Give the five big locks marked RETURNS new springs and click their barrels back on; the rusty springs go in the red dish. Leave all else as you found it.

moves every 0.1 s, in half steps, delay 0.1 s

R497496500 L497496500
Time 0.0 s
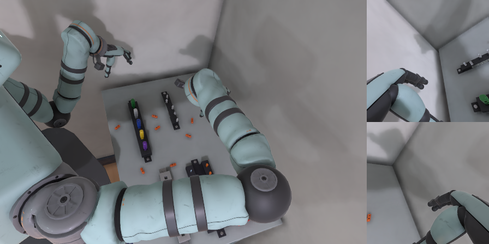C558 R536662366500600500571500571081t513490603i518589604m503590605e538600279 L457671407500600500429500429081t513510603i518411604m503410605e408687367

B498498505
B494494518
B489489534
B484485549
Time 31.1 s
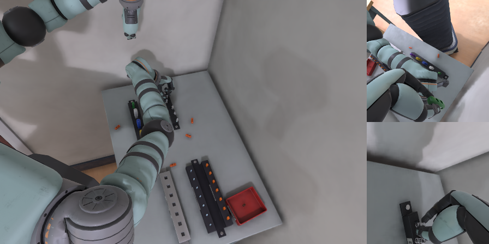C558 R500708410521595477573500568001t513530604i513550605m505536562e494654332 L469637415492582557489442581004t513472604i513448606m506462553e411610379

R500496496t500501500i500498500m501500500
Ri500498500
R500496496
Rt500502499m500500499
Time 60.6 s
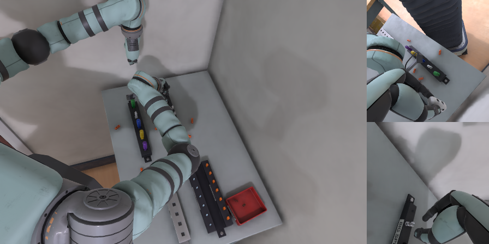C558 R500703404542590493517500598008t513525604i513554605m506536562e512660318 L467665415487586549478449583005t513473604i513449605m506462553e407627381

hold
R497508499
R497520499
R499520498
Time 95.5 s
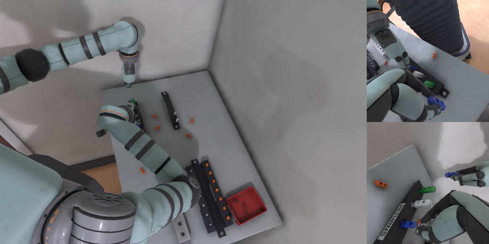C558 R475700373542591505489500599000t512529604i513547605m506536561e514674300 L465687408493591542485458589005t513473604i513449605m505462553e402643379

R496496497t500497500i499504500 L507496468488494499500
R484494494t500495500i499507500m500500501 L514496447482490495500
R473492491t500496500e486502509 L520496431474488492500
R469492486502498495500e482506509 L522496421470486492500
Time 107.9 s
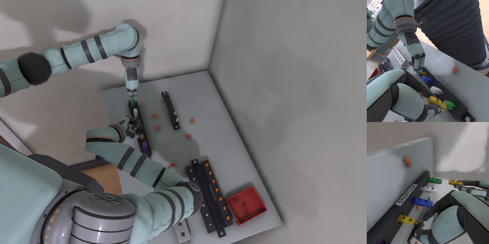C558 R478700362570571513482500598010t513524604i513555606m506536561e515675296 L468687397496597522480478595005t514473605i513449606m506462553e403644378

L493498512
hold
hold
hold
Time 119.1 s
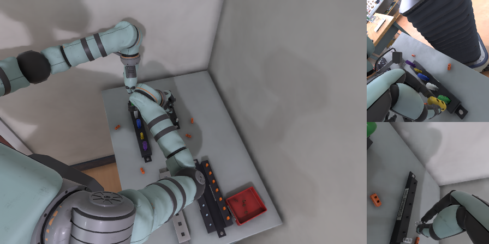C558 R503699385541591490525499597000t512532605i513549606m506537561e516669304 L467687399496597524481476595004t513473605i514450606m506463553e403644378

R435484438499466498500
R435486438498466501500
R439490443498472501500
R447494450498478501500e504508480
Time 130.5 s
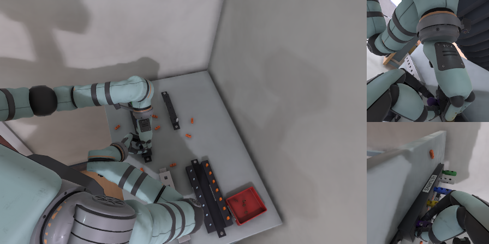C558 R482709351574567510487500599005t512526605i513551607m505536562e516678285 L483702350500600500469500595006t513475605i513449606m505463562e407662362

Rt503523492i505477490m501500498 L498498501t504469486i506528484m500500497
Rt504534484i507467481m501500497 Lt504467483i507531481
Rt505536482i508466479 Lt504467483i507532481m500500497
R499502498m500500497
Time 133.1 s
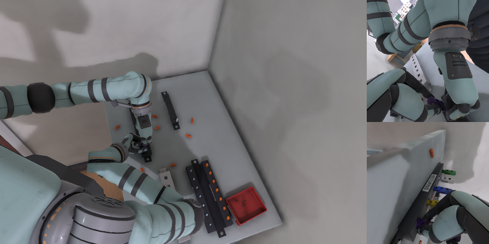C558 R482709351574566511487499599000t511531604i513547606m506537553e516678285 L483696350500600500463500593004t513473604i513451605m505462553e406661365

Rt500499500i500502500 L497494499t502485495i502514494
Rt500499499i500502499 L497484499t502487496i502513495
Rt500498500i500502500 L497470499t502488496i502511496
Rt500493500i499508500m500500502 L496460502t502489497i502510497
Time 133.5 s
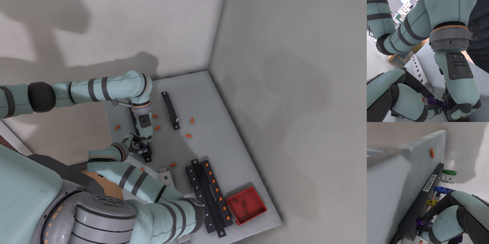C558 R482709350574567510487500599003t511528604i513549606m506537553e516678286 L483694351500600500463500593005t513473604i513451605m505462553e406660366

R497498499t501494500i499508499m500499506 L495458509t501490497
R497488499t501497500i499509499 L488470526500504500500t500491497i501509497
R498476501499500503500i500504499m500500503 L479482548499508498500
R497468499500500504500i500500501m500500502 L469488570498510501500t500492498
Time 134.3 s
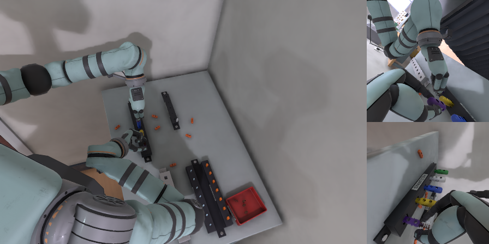C558 R482702351571570510487500599010t512524604i512557606m506536560e516678285 L475686371500600500472500596005t513474605i513451606m505462553e403651375

L473492559503510501500
L480492543503508501500m500500501
L488494526
L494496512
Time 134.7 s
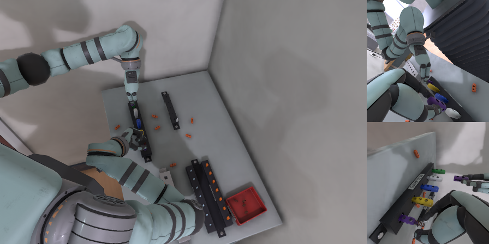C558 R482700350570571510487500599010t512524604i513556606m506536562e516678284 L469684386500600500480500598005t513473605i513450606m505462553e403644378

hold
L496498497
hold
hold
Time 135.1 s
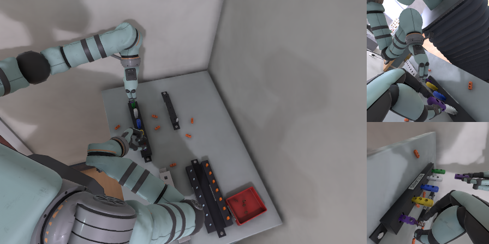C558 R482700350570571510487500599010t512524604i513556606m506536562e516678284 L469684387500600500480500598005t513473605i513450606m506462553e403644378

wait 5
R497498499t501504501i501494500
hold
R497498499t500504500i500494500 L496496497
Rt500506500i500496500 Lt499492498
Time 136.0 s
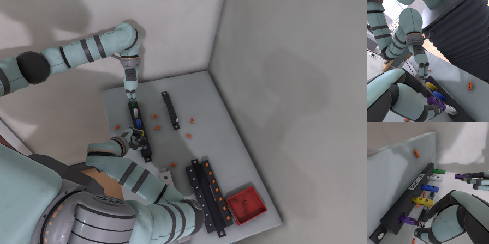C558 R482701351570571510487500599004t513527605i513550606m506536562e516678285 L469684387500600500480500598005t513473605i513450606m506462553e403644378

Rt500502499i500498499
Rt500502500i500498500
Rt500502500
Rt500501500i500499500
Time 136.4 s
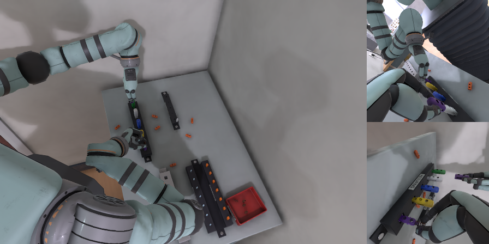C558 R482701351570571510487500599000t513530605i513548606m506536562e516678285 L469684387500600500480500598005t512473605i513450606m506462553e403644378

Rt500502499i500498499m500500499
Ri500497499
hold
Rt500502500
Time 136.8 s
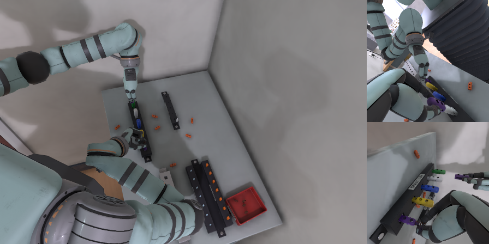C558 R482701351570571510487500599000t513530604i513547605m506536561e516678285 L469684387500600500480500598005t512473605i513450606m506462553e403644378

hold
hold
R497490499
R497482499
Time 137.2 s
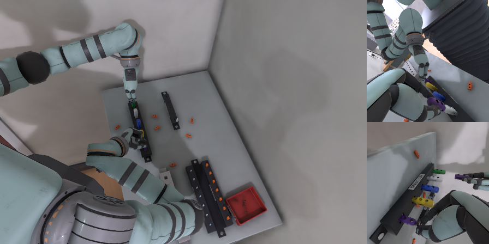C558 R482700351570571510487500599000t513530605i513547605m506536561e516678285 L469684387500600500480500598005t512473605i513450606m506462553e403644378

R501472497e498500505
R505466496500502500500i500499500e497500504
R518476487500510500500e499504489
R536490478500518500500
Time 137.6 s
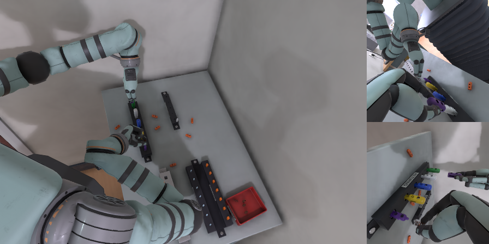C558 R483695350570571508488500599000t513530605i513548606m506536561e516679285 L469684387500600500480500598005t512473605i513450606m506462553e403644378

R556498469503526501500 L498498496
R571502459503532501500t500501500
R580504453501534502500e518496440 Lt502492498i502509497
R581504452501536502500e519490442
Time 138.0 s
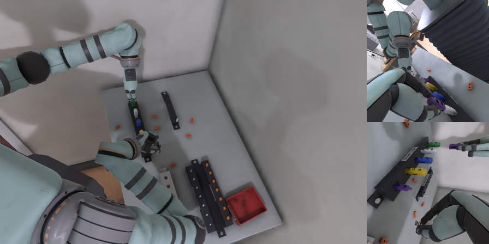C558 R499696341568573493512499599000t513530605i513548606m506536561e518680272 L469684387500600500480500598005t512473605i513450606m506462553e403645378

R582504454503536501500e515490444
R580506455503536501500e512490446
R580506455501536502500e509490449
R582504454501536502500e509486454
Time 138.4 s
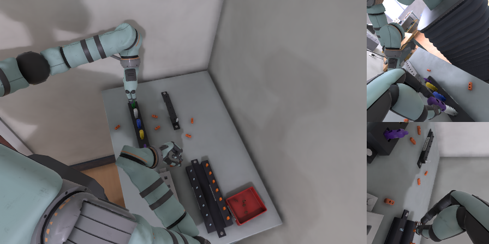C558 R517697330562574476538498592000t513530605i513548606m506536561e521677259 L469684387500600500480500598005t513474605i514450606m506462553e403644378

R582504454501536502500e510484455
R582504454502538504500e508484461
R582504454503538501500e508484465
R582504454503536501500e510484469
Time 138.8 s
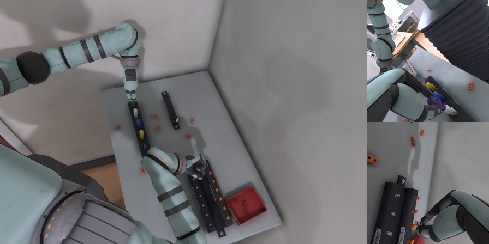C558 R535699320552576461562498578000t513530605i513548606m506536561e523673249 L469684386500600500480500598005t513474605i514450606m506462553e403644378

R581504452501536502500e509484472
R581504452501536502500e508484479
R582504454501536502500e510484484
R582504454501536502500
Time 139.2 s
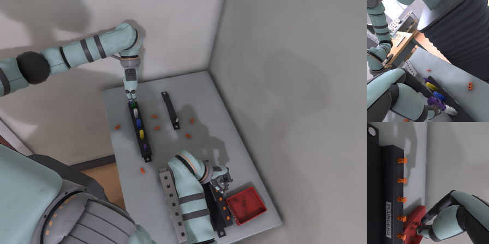C558 R553701309537577449581499558000t513530605i513548606m506536561e525669244 L469684387500600500480500598005t513474605i514450606m505462553e403644378

R577506457503532501500
R568512461503528501500
R546522471501520502500
R524534484500512500500
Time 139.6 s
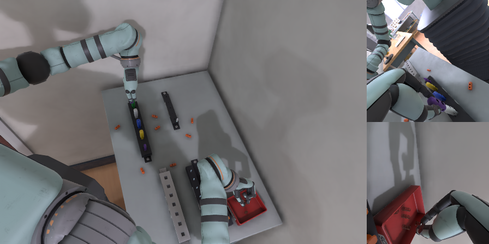C558 R568704301524579443592500540000t513530605i513548606m506536561e527667242 L469684387500600500480500598005t513474605i514450606m506462553e403644378

R508536494
R500526500e504496505
R497512499
R497502499
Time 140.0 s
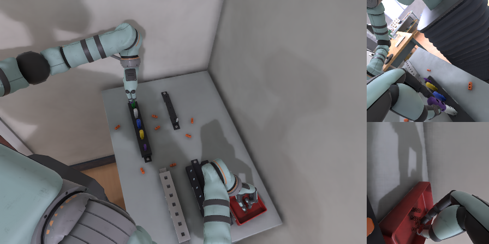C558 R569711300524578443592500538000t513530605i513548606m506536561e527667242 L469684387500600500480500598005t513474605i514450606m506462553e403644378

R497498499
hold
hold
hold
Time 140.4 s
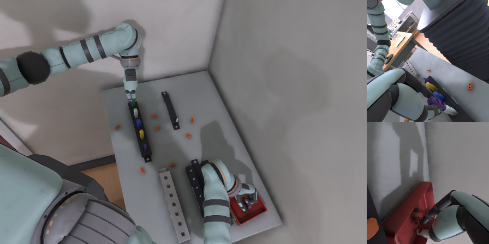C558 R569711300524579443592500538000t513530605i513548606m506536561e527667242 L469684387500600500480500598005t513474605i514450606m506462553e403644378

hold
hold
R496496500
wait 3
Rt500501500i500499500
R499498498t500499500i500501500
R499494498
R497480499t500498500i500502500
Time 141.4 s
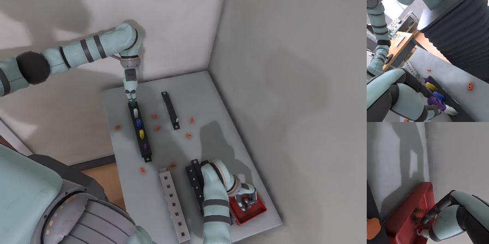C558 R569711300524579443592500538000t513530605i513548606m506536561e527667242 L469684387500600500480500598005t513474605i514450606m505462553e403644378

R496464500t500497500i500503500
R493452503501500502500t500495500i499505500 Lt502492498
R488446512501496502500i499505500m500500501
R473462533503490501500e504508522
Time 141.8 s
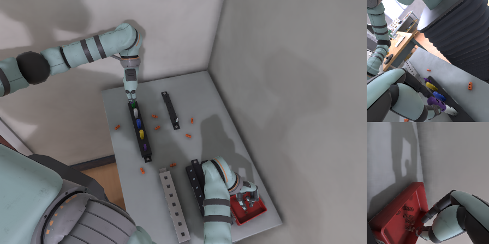C558 R568703301523579444592501539005t512526605i513552606m506536561e527668243 L469684387500600500480500598005t513474605i514450606m506462553e403644378

R457482554504484503500e501514535
R447492570504480503500e496520546
R440494579504476505500i500500499e495520554
R437496581505474506500e496518557
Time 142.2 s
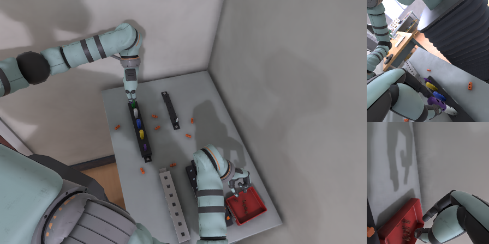C558 R561700312528581448587501549008t512525605i512554606m506536562e526670249 L469684387500600500480500598005t514474605i514450606m506462553e403644378

R435496582505474506500e494516558
R437498581504474505500e495512560 L497496499
R437498581507474505500e495508560
R437498581507476505500e494506563
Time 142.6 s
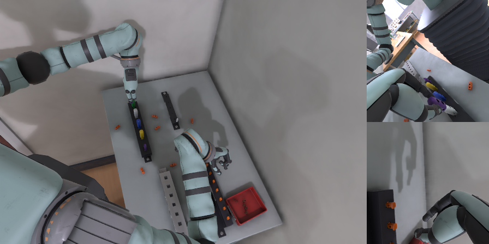C558 R546700333535584458574503567008t512524605i513554605m506536562e524675265 L469684387500600500480500598005t514474605i514450606m506462553e403644378

R437496581505476506500e495502564
R437496581505474506500e495498564
R437496581507474505500e494494563
R437498581507474505500e493490563
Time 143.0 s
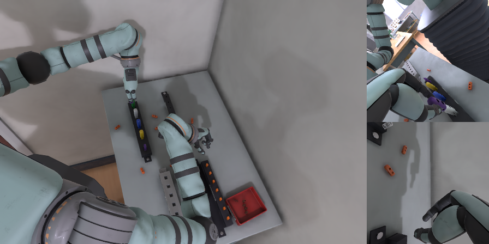C558 R532700351539587468560503580008t512524605i513554605m506536562e523675279 L469684387500600500480500598005t514474605i514450606m506462553e403644378

R437498581505474506500e491488564
R439498580505474506500e490486562
R441498577505476506500e489484561
R450498566505480506500
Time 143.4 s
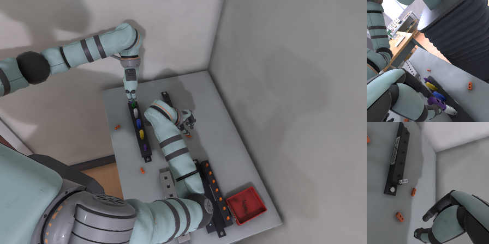C558 R520701368540589477546502589008t512524605i513554605m506536562e521673289 L469684387500600500480500598005t514474605i514450606m506462553e403644378

R459500553504484505500
R471506536504490503500
R484508521
R493504508503498501500
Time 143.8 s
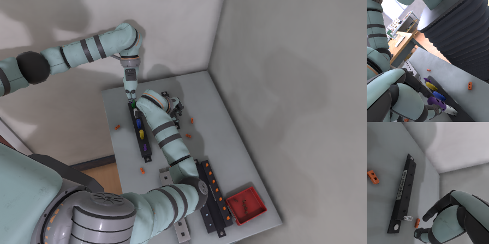C558 R511702381540590484535501594008t512524605i513554605m506536562e517671299 L469684387500600500480500598005t514474605i514450606m506462553e403644378

hold
hold
hold
hold
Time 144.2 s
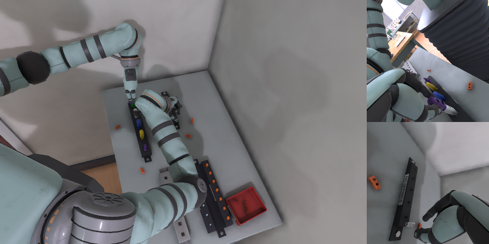C558 R510703382540591486534500594008t512524605i513554605m506536562e517671299 L469684387500600500480500598005t514474605i514450606m506462553e403644378

hold
R499498498
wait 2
R499496498
hold
R499502498
R499514498
R499520498
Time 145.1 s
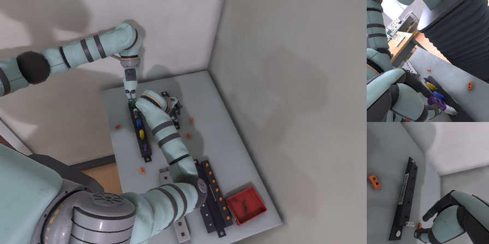C558 R511704382540591486534500594008t512524605i513554605m506536562e517671299 L469684387500600500480500598005t514474605i514450606m506462553e403644378

R496520497
R497512499
hold
hold
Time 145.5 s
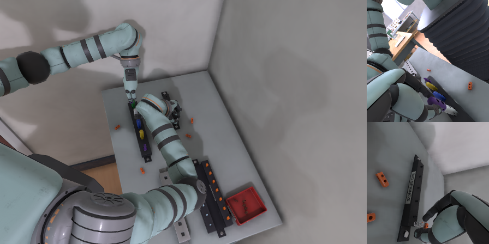C558 R511708381540591485534500594008t512524605i513554605m506536562e517672298 L469684387500600500480500598005t514474605i514450606m506462553e403644378

hold
R497498499t500507500i500496501
hold
Ri500495500
Rt500503499
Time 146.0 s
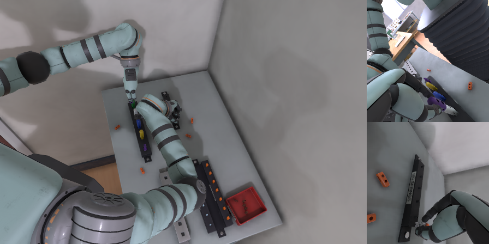C558 R511708382540591485534500594002t512529605i513551606m506536562e517672298 L469684387500600500480500598005t514474605i514450606m506462553e403644378

Ri500497499
Ri500498500
hold
hold
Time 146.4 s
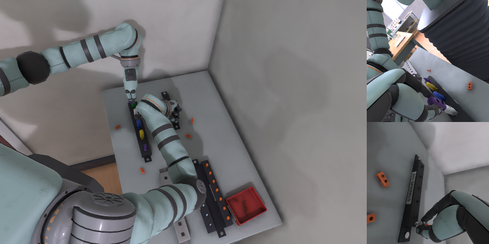C558 R511708382540591485534500594000t512531604i513549606m506536562e517672298 L469684387500600500480500598005t514474605i514450606m506462553e403644378

R499490498i500499499
R499480498t500502500i500498499m500500499
R496468497 Lt500492498
R495462494500498500500e505492506
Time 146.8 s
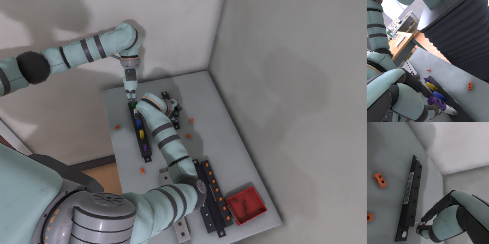C558 R511705381540591486534500594000t512531605i513548605m506536561e517672299 L469684387500600500480500598005t514474605i514450606m506462553e403644378

R485466483500492500500e509494496
R471472467500486500500e509502482
R452478450500476500500
R440482435500470500500
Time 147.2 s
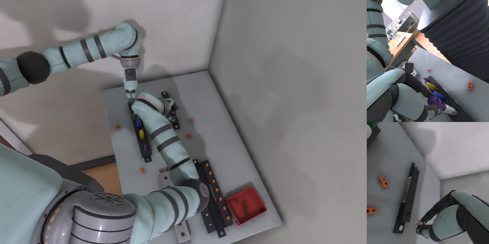C558 R505699375541591491523500597000t512531605i513548605m506536561e519672294 L469684387500600500480500598005t513474605i514450606m506462553e403644378

R435484429500466500500
R434486427499466498500e513506458
R440490435497472499500e509506467
R450494446498480501500e499508474
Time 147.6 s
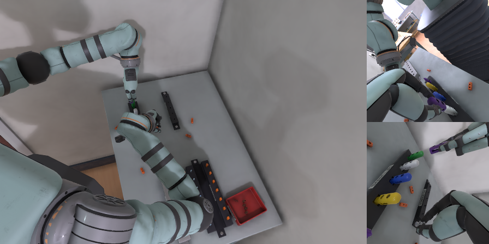C558 R491696360543591501499500600000t512531605i513548605m506536561e522674284 L469684387500600500480500598005t513474605i514450606m506462553e403644378

R456498454498488501500e492512479
R463502460498494501500
R470504470
R479502479500498500500
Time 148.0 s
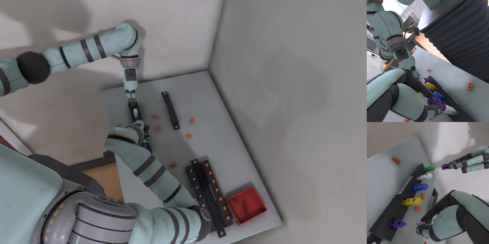C558 R483697352542591503493500600000t512531605i513548605m506536561e519677280 L469684387500600500480500598005t513474605i514450606m506462553e403644378

R490500489
hold
R497498499
hold
hold
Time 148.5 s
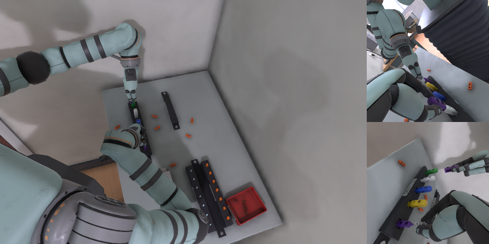C558 R482697351542591503493500600000t512531605i513548605m506536561e518678279 L469684387500600500480500598005t513474605i514450606m506462553e403644378

hold
R498502496
R498508496501500497500
R499510498
R499508498
R499504498
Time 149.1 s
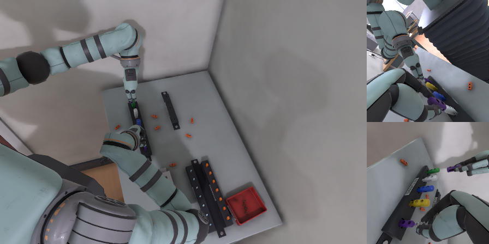C558 R482700350543590503493500600000t512531605i513548605m506536561e519678278 L469684387500600500480500598005t513474605i514450606m506462553e403644378

R497500499
hold
hold
Rt501501500i500499500 L497498499
